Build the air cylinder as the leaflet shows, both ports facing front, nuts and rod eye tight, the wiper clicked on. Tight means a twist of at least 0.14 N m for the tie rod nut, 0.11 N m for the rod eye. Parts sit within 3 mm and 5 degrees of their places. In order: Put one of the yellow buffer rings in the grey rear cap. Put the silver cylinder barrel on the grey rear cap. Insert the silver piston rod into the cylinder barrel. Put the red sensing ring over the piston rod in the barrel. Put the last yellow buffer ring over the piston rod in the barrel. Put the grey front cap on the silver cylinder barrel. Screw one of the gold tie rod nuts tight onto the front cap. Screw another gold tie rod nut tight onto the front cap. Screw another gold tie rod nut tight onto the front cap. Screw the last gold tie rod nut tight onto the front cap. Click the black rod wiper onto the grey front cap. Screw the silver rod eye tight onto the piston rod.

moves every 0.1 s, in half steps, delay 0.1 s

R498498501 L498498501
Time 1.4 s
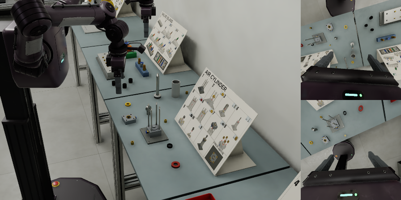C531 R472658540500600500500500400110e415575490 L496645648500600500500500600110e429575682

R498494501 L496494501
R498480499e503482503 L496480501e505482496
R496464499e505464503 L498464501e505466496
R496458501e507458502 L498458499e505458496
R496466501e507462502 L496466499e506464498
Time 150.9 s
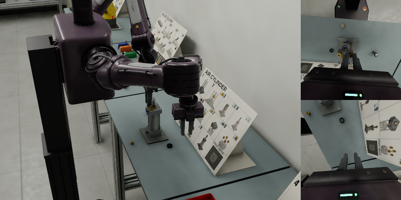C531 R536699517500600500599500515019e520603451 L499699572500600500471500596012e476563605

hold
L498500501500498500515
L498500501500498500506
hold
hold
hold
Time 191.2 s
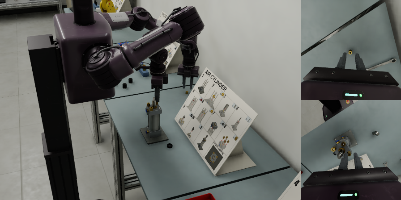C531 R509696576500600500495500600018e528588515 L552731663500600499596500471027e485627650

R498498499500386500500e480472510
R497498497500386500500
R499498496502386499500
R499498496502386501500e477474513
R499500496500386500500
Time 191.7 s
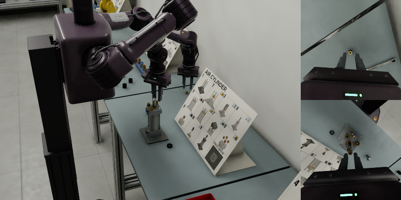C531 R509696576500600500409500541018e523580518 L552731664500600499596500471027e485628650

R498500499500386500500
R498498499500386500500
R499498498502386499500e470474517
R499500496500386500500
R499498496500386500500
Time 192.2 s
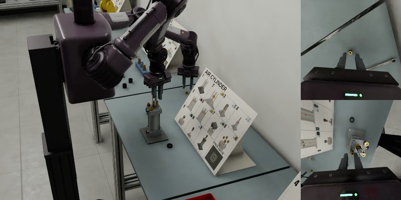C531 R509696576500600500416500446018e515572522 L552731664500600499596500471027e485628650

R499498496501386502500e482490509
R499498496501388502500e490494507
R497498497500390500500
R496500493500412500500
R493502490500438500500
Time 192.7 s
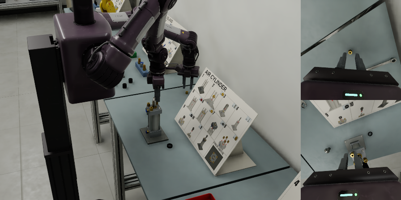C531 R509696576500600500517500401018e508568526 L552731663500600499596500471027e485627650

R495508489502468499500
R498514492502490499482
hold
hold
R498500499
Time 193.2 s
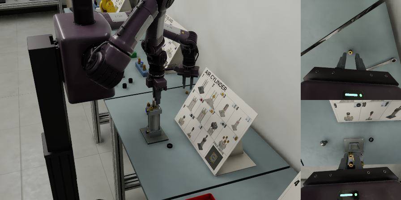C531 R508699575500600500537500407018e507567527 L552731663500600499596500471027e485628650

hold
hold
hold
hold
R498498499500508500500
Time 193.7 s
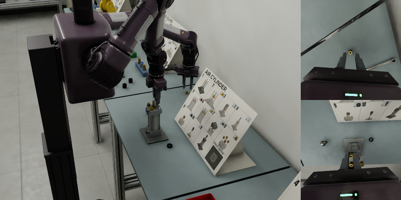C531 R508699575500600500537500407012e507567528 L552731663500600499596500471027e485627650

R499498498500548500500
R499498498500592500500
R499498498500610500500
R497498497499616498500
R498498499501614498500e529524485
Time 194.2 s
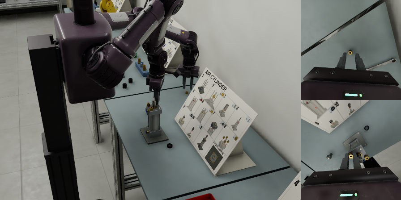C531 R508699575499600499469499405012e512571525 L552731663500600499596500471027e485628650

R498498499502614499500
R498498499500612500500
R498498499500612500500
R498498499501614498500e525526486
R498498499502614499500
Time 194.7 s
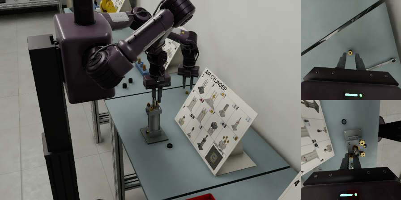C531 R508699575500600499401499483012e521578520 L552731663500600499596500471027e485627650

R498498499500614500500
R498498499500612500500e520528490
R498498499500612500500
R498498499500614500500
R498498499500614500500
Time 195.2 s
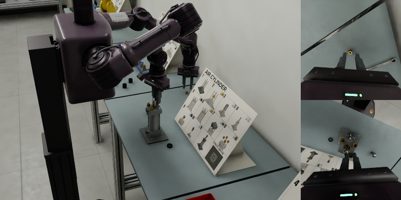C531 R508699575500600500440500580012e527586517 L552731663500600499596500471027e485628650

R498498499500612500500e516528491
R498498499500612500500
R498498499500614500500
R498498499501616498500e509524495
R498498499499614498500
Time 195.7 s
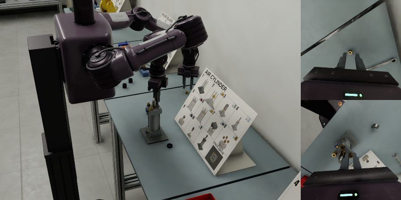C531 R508699575499600500532501595012e532595514 L552731663500600499596500471027e485627650

R498498499500612500500
R498498499500614500500
R498498499500616500500e507522496
R498498499502606499500e499496498
R498498499502564499500
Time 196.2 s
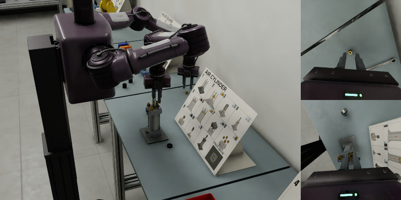C531 R508699574499600499600501504012e534601512 L552731663500600499596500471027e485627650

R498498499500522500500
hold
hold
R498498499500498500515
R498498499500498500506
hold
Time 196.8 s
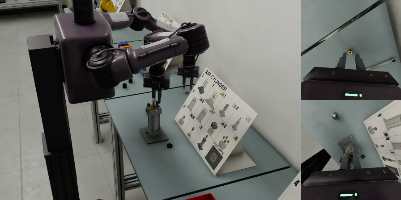C531 R508699575500600500599500485012e534600512 L552731663500600499596500471027e485627650

hold
hold
hold
R499498496
R499490498
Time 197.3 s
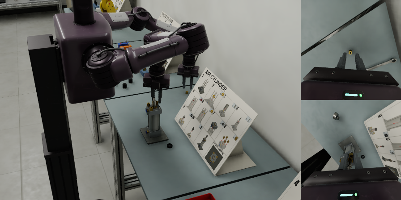C531 R508699575500600500599500486018e534600512 L552731664500600499596500471027e485627650

R500482500500498500500
R501486502500480500500
R502494506502456499500e493484506
R501500504502424499500
R500500500500398500500
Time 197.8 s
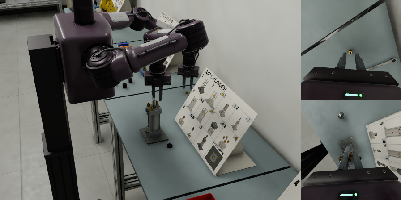C531 R508696576500600500599500511018e533598513 L552731663500600499596500471027e485627650

R499498498500388500500e488472508
R499498496502386499500
R497498497502386499500
R497500497500386500500e484472511
R499500496500386500500
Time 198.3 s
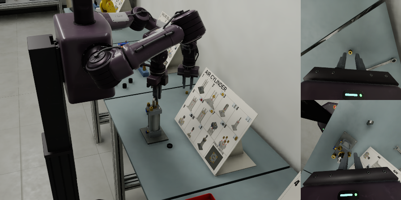C531 R508696576500600500538500593018e530591514 L552731663500600499596500471027e485627650

R499498498500386500500
R498498499502386499500e480470510
R497498497502386499500
R499498496500386500500
R499498498500386500500e477474515
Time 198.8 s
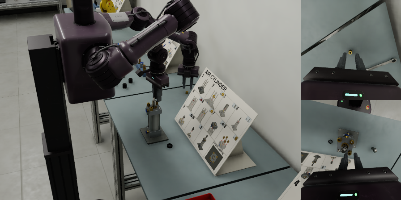C531 R508696576500600500435500576018e524582517 L552731663500600499596500471027e485628650

R499498498500388500500
R497500497500386500500e473474516
R497500497501386502500
R499498496502386501500
R499498496502386499500e470476517
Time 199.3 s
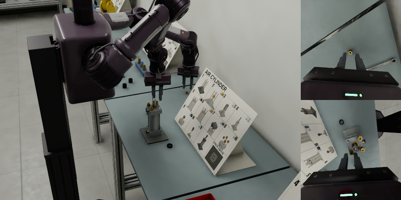C531 R509697576500600500403500477018e517574521 L552731664500600499596500471027e485628650

R499498498500386500500
R498498499500386500500
R499498498500386500500e488494508
R499500496500386500500e504504501
R499500496501392502500
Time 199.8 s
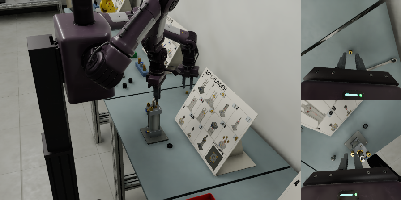C531 R509696576500600500477500403018e510569525 L552731664500600499596500471027e485628650

R496498493500412500500
R494500487502438499500
R493508490500468500500
R496514495500490500482
R499510498
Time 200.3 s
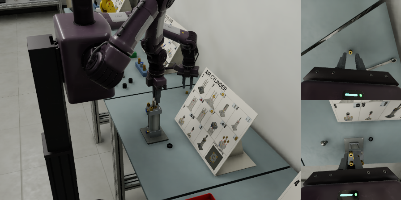C531 R508698575500600500537500407018e507567526 L552731663500600499596500471027e485628650

hold
hold
hold
hold
R497498497500508500500
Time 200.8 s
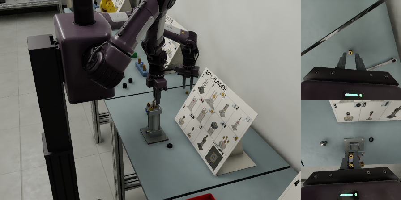C531 R508699575500600500537500407012e507568527 L552731663500600499596500471027e485628650

R497498497500548500500
R497498497500592500500
R497498497500610500500
R495498497500614500500
R497498497499614498500
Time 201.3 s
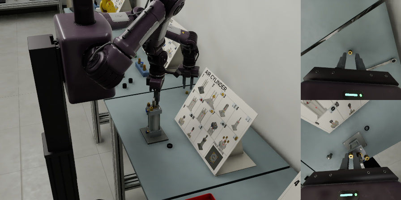C531 R508699575500600500469500405012e513571524 L552731663500600499596500471027e485627650

R498498499500614500500
R498498499500614500500
R498498499500614500500e525528486
R498498499501614498500
R498498499502614499500
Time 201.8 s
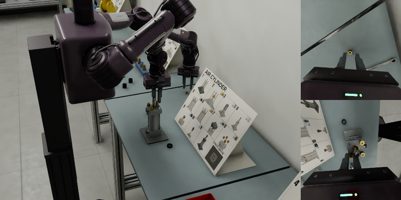C531 R508699574499600499404499473012e521579520 L552731663500600499596500471027e485628650

R498498499502614499500e523530487
R498498499500614500500
R498498499500614500500
R498498499500612500500e520530490
R498498499500612500500
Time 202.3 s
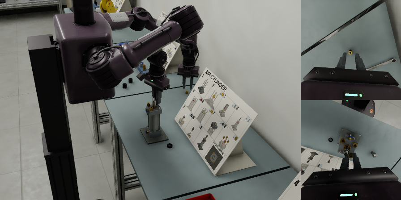C531 R508699575500600500440500580012e528587516 L552731663500600499596500471027e485628650

R498498499500614500500
R498498499500614500500e514528490
R498498499500614500500
R498498499501614498500
R498498499502614499500e512528490
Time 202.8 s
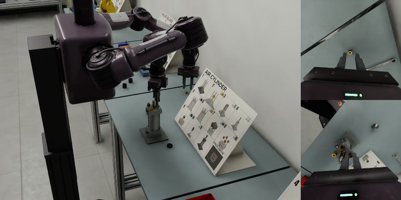C531 R508699575500600500543501590012e532595514 L552731663500600499596500471027e485628650

R498498499500614500500
R498498499500614500500e509526495
R498498499500614500500e501502498
R498498499500604500500e499496498
R498498499500566500500
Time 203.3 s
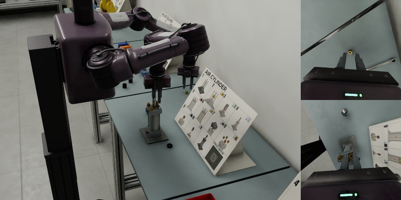C531 R508699575499600500600501505012e534601512 L552731663500600499596500471027e485627650

hold
R498498499500504500500
hold
hold
R498498499500498500514
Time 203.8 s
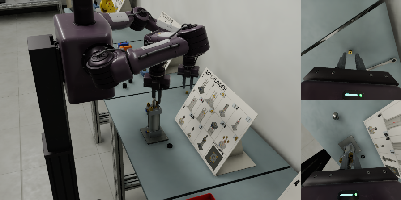C531 R508699575499600500599501485012e534601512 L552731663500600499596500471027e485628650

R498498499502498499506
hold
hold
hold
hold
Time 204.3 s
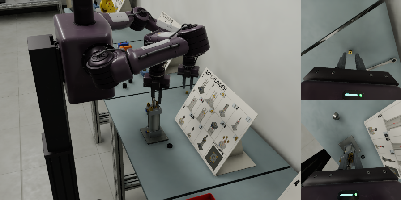C531 R508699575499600500599501486018e534601512 L552731663500600499596500471027e485628650

R499498496
R499490496
R500482500500498500500
R501488504500480500500
R502496506500456500500
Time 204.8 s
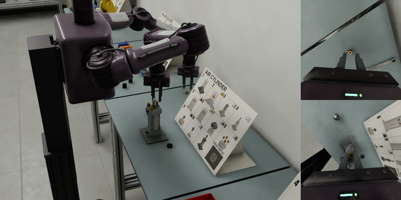C531 R508697575500600500599501489018e534600512 L552731663500600499596500471027e485628650

R503498503499424498500e493480510
R502498499499398498500
R497500497500388500500e489472505
R497500497500386500500
R499498496500386500500
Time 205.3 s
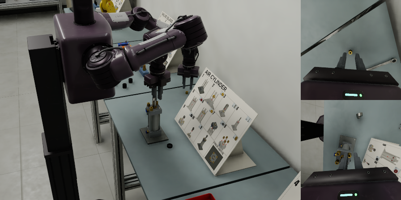C531 R509697576500600500574500567018e532595514 L552731663500600499596500471027e485628650

R499498496500386500500e485468506
R499498496502386499500
R497498497500386500500
R497500497500386500500e482472511
R499498498500386500500
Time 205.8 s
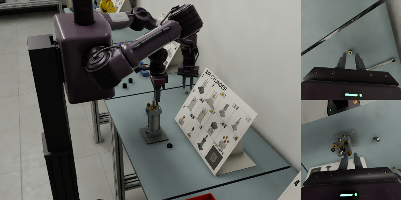C531 R508697576500600500473500596018e528587516 L552731663500600499596500471027e485628650

R499498498500386500500
R499500498500386500500e480472510
R499498496501386502500
R497498497501386502500
R498498499502388499500e473472514
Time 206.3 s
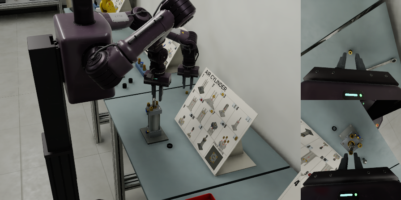C531 R509697576500600499405500530018e521578519 L552731663500600499596500471027e485628650

R499498498502386499500
R499498496500386500500
R497500497500386500500e470478519
R497500497500386500500
R499498498500386500500e481488512
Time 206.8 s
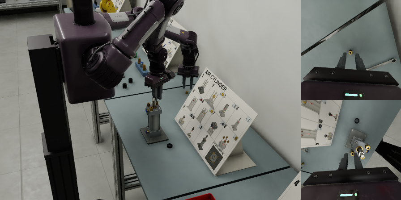C531 R508697576500600500438500422018e513571524 L552731663500600499596500471027e485628650

R499498498501386502500e490494507
R499498496501392502500
R497500490500412500500
R492500488500438500500
R493508490500466500500
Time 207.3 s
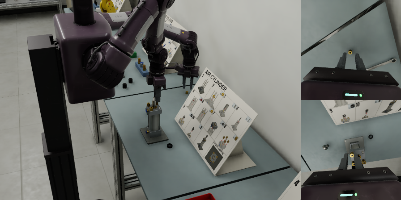C531 R508697575500600500528500404018e507567526 L552731663500600499596500471027e485628650

R496514495502490499482
R499510498
hold
hold
hold
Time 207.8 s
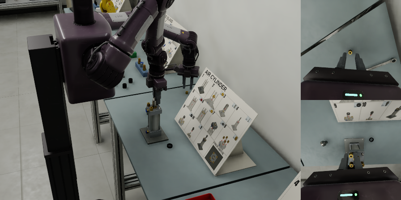C531 R508699575500600500537500407012e506567528 L552731663500600499596500471027e485628650

R497498497500500500500
R497498497500508500500
R497498497500548500500e533520484
R497498497500592500500
R497498497501610502500
